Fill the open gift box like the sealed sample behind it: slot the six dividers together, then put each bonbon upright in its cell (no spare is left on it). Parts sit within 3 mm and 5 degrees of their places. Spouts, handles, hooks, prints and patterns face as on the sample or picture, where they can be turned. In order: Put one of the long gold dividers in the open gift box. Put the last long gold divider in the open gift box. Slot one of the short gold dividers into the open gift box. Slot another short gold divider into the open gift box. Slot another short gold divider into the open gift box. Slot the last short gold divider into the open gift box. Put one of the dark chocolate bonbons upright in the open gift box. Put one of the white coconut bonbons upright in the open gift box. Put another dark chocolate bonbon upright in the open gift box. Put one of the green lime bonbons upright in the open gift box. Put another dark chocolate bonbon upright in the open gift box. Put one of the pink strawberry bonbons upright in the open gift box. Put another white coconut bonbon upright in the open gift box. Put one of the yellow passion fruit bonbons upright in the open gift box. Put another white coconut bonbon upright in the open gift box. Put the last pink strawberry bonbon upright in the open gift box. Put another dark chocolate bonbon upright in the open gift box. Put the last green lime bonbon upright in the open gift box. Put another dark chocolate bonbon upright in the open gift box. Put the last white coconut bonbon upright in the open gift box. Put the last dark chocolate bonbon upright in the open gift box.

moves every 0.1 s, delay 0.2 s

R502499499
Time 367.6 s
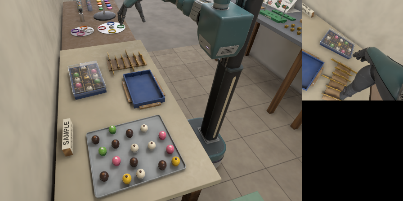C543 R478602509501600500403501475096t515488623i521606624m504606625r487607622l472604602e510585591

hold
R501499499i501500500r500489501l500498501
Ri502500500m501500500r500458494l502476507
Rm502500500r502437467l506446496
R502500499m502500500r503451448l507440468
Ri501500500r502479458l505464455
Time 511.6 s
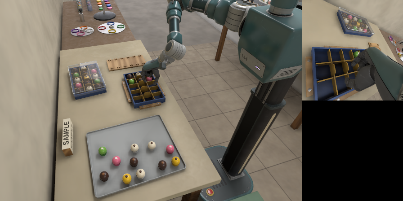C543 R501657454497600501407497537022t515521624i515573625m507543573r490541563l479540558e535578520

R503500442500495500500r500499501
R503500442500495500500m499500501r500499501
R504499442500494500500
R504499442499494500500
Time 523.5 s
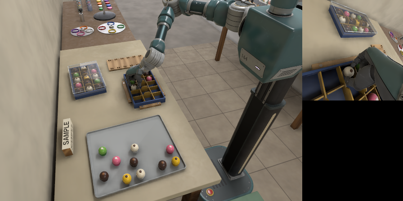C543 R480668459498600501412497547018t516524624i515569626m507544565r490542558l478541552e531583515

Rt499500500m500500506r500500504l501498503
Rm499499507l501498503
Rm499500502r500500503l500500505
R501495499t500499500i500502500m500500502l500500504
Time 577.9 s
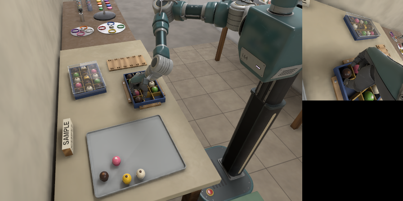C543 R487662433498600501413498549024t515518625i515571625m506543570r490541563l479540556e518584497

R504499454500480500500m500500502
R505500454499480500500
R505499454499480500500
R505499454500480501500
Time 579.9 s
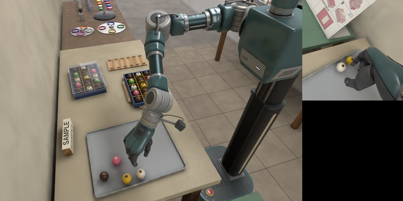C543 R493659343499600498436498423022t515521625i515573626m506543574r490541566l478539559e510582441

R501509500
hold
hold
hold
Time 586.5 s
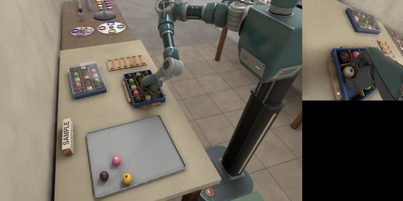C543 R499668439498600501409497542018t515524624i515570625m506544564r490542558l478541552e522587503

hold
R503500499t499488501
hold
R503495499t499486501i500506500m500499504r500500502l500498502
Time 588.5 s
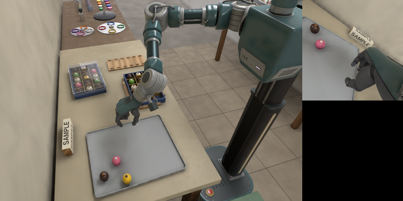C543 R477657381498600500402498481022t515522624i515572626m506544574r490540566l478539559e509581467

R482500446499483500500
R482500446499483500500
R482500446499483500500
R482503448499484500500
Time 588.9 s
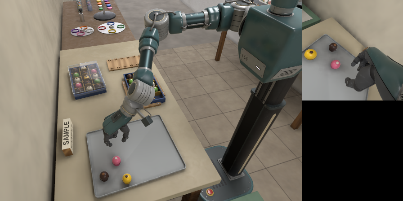C543 R469657359498600499409498458022t515522624i515572626m506544574r490540566l478539559e509583450

R483508452499485501500
R488513464499488501500e518526459
R494517480e515528473
R498517494e510522487
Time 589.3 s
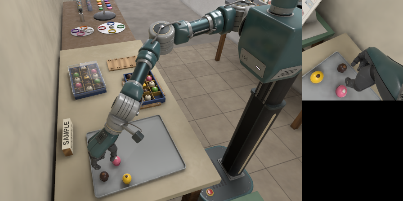C543 R462659339498600499421498439022t515522624i515572626m506544574r490540566l478539559e513587431

R500510501500500501500e505512495
hold
hold
hold
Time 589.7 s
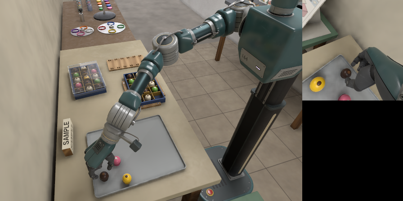C543 R460664336498600499423498436022t515522624i515572626m506544574r490540566l478539559e517595424

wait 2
R501508500
R501515500500500499500t500502501i500496500
R502515499t500504501i500494500
R501507499t500505500i500493500
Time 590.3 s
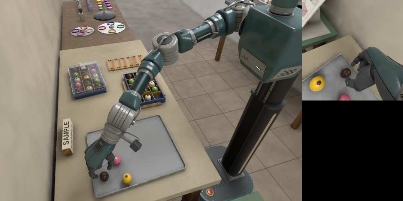C543 R460665336498600498423497437022t515522624i515572626m506544574r490540566l478539559e518596424

R501503500t500506500i500493500
Rt500503499i500497499
Rt501508498i501493498m500500499r500501499l501500499
Rt501509498i501492498m500500497r500500497l501501497
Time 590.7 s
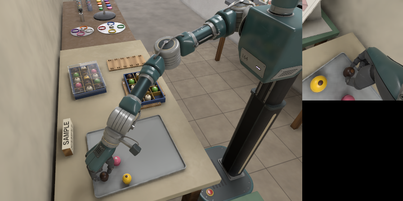C543 R460669335499600498423498436016t515525625i515567626m506544574r490540566l478539559e519598422

R502500501
Ri501492498m500500497r500500497l501500497
Rm500500497r500500497l500500498
Rm500500497l500500498
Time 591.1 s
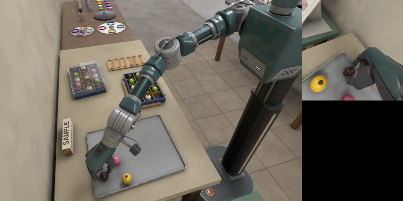C543 R460669336499600498423498437014t515526624i515566626m507544571r490540563l479540556e519598422

R501495500m500500497r500500497l500501498
R502486500
R503472503m500500497r500501498l500501498
R505459508500502501500e487482521
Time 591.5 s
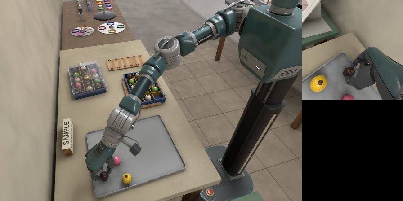C543 R460668336499600499423498437014t515526625i515566625m507544567r490540560l478540554e519598422

R510459521500506501500
R518474537500511500500r500501499
R523490549500515500500
R526498553500517500500
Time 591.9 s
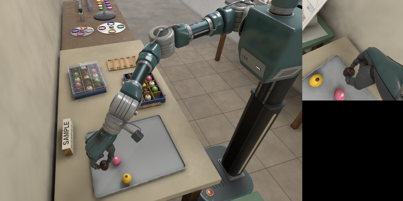C543 R462656339498600498421497439014t515526625i515566625m507544565r490541558l478541552e514591431

R526500554500518499500
R527500554501517499500
R526501553501517499500
R527501553501517499500
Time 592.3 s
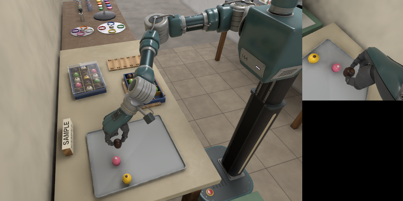C543 R472653362498600498408497461014t515526625i515566625m507544565r490542558l478541552e509587451

R526502553501518499500
R526501553501517500500
R526501553501517500500
R527501553501517499500
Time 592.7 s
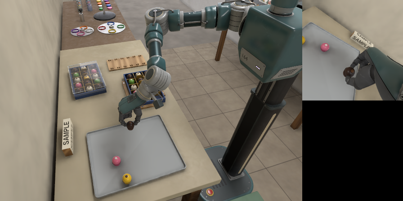C543 R483653383497600499401497484014t515526625i515566625m507544565r490542558l478541552e509587468

R526502554501517499500
R526502554501517499500
R526502553501518499500
R527502553501518499500
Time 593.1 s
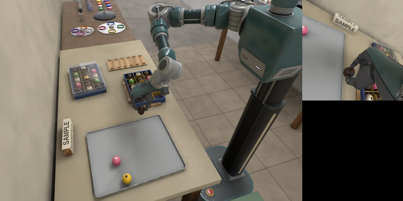C543 R491653402497600499400497504014t515526625i515566625m507544565r490542558l478541552e513588482

R526501553501517499500
R526501554501517499500
R525506550501516499500
R522514544501515499500
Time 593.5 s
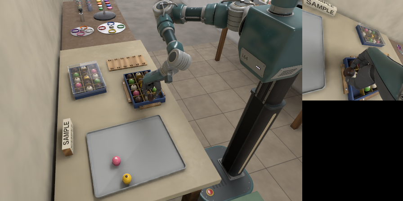C543 R503653426497600500405497530014t515526625i515566625m507544565r490542558l478541552e519589497

R516520532501511499500
R509522517501506500500
R504518504
hold
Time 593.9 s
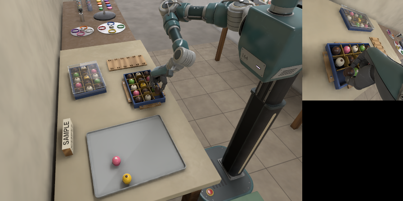C543 R510657441498600500411498546014t515526625i515566625m507544565r490542558l478541552e527590509

R501502499
hold
hold
R501506499
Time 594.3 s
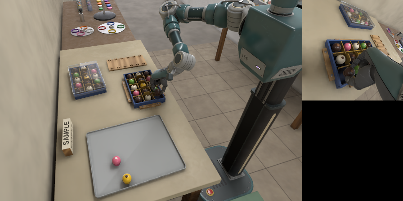C543 R511662442498600501412498547014t515526625i515566625m507544565r490542558l478541552e527593509

R501512499
R501515499
R501513500
R501509500
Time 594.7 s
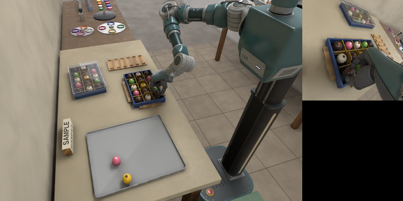C543 R511665442498600501412498547014t515526625i515566625m507544565r490542558l478541552e527594508

R502505499t499506499i501494499r500501500
Rt500502500i500498500r500501500
Rt500499500i500501500r500499500
Ri500501500r500499500
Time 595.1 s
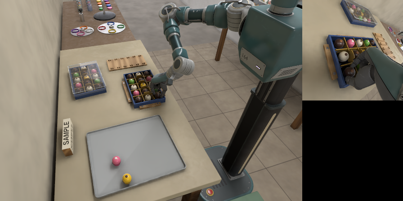C543 R511669442498600501412498547014t514526625i515566626m507544565r490542558l478541552e527595508

Rt500498500i500502500
Rt500497500i500502500
Rt500497500i500502500
Rt500497500
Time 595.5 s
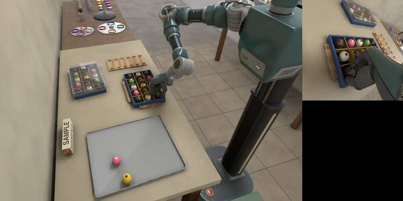C543 R511669442498600501412498547017t515524625i515568626m507544565r490541558l478541552e527596508

Rt500497500
Rt500496500
hold
R502498499i500501499
R502497499t499496500
Ri500501500
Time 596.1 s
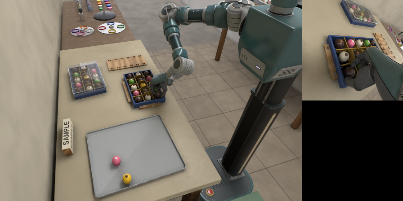C543 R511669442498600501412497547019t515523624i515569626m507544565r490541558l478541552e527596508

hold
Rt499496500
Rt499495501
hold
R501495500t500500501i500499500m499500509r500499508l501498507
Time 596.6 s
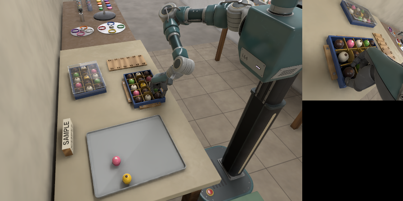C543 R511668442498600501412497547020t515522624i515571625m507544565r490541558l478541552e527595508

R502487500t500504499i501494499m500500508r500499507
R501481502500504500500t500508498i501492498m500500503r500500502l500500502
R500480504500510500500i501492499m500500497r500500497l500500498
R498484506500515500500t500499501i499502501m500500503r500500502l500500502
R499492507500518500500t500498501i499502501m500500504e496497496
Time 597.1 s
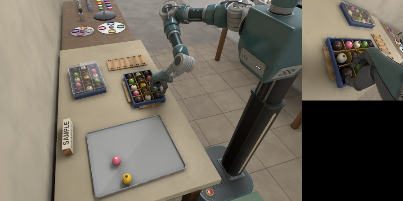C543 R511664443498600501412498548014t515526624i516565624m507544572r490540564l479539558e527594509

R499498508501519500500t500498501i499504501m500500503l500500502e494495494
R499500508501519500500m500500501l500500501e493492493
R498499508500519500500e494490494
R499500508500520500500e494490495
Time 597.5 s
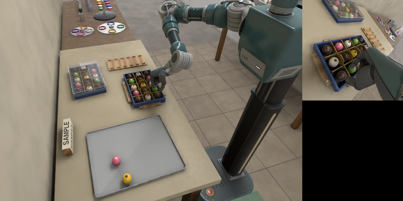C543 R510660446498600501426498567014t515526624i515566625m507543574r490540566l479539559e526592507

R499500509500520500500e495490495
R499499508500519500500e495488495
R499499508500519499500e496489495
R498499508500519499500e497489498
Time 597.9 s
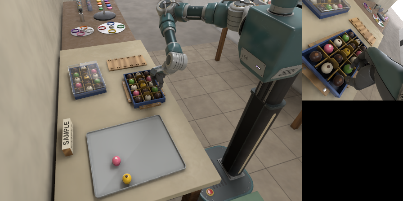C543 R509660449498600502447498585015t515526624i515568626m507543574r490540566l478539560e523588504

R498500508501518500500e497491497
R499500507501517500500e497490498
R500503506500514500500e497489496
R500508503500509500500e497494496
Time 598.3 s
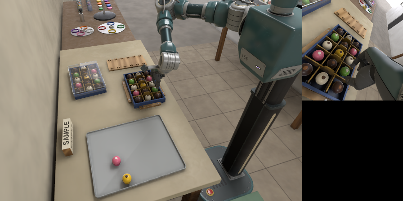C543 R508660453499600502471498596015t515526624i515568626m507543574r490540566l478539560e521584503

R501509501500504500500e498498497
R501506500
hold
R502500500500500500500
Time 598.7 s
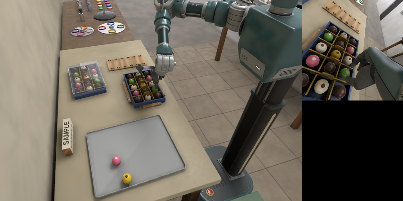C543 R508663455500600502485498599015t515526624i515568626m507543574r490540566l478539560e520582501

hold
R501499499
hold
hold
hold
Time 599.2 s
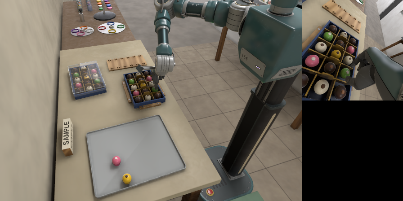C543 R508663455500600502485498599015t515526624i515568626m507543574r490540566l478539560e520582501

R501503499
R500506499
R500508499
R500507499
R501504498
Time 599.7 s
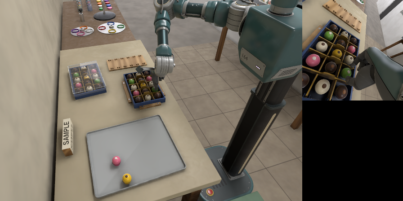C543 R507665455500600502485498599015t515526624i515568626m507543574r490540566l478539560e520582500

R501501497
hold
hold
R502497500
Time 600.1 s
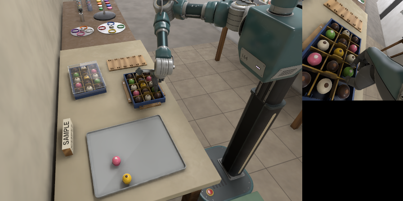C543 R507666454500600502485498599015t515526624i515568626m507543574r490540566l478539560e519583499

R502495501
hold
R501498500
hold
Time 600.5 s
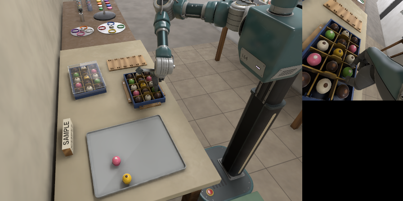C543 R507665454500600502485498599015t515526624i515568626m507543574r490540566l478539560e520583500

hold
R498491501
R493484503501498501500
R479484511500494501500
R466491519500490500500
R455496525500489500500
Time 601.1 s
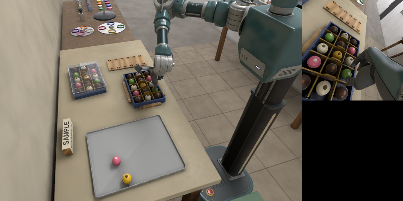C543 R506662455499600503484497599015t515526624i515568626m507543574r490540566l478539560e520581501

R452499526500488500500
R453499524500488500500
R458500522500488500500
R471505515500492501500
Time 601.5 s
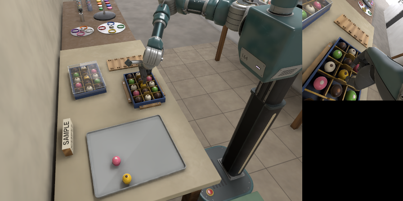C543 R492660463500600502472498596015t515526624i515568626m507543574r490540566l478539560e524578508

R485510509500495501500
R495509502
hold
hold
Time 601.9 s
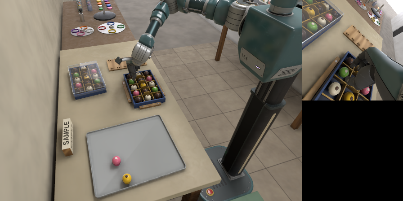C543 R477662471500600502459498591015t515526624i515568626m507543574r490540566l478539560e526577510

hold
hold
R501502500
R500506500501500501500
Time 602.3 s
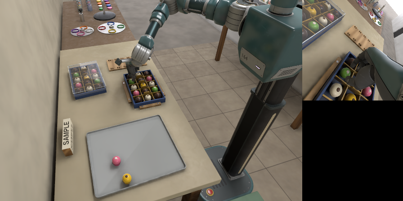C543 R476663471499600502458498591015t515526624i515568626m507543574r490540566l478539560e526578510

R500508500
R501507499
R502504498
R502501497e497498496
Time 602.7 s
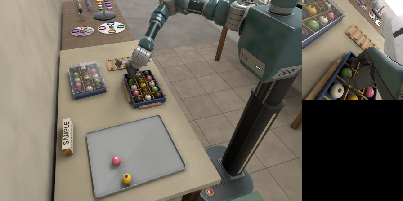C543 R476665472499600503458497591015t515526624i515568626m507543574r490540566l478539560e526579509

R502499497
R502499497
hold
R502499499
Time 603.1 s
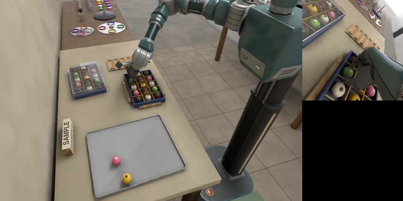C543 R476666471498600503458497591015t515526624i515568626m507543574r490540566l478539560e525578508

R501497500
R501495501
R501495501
hold
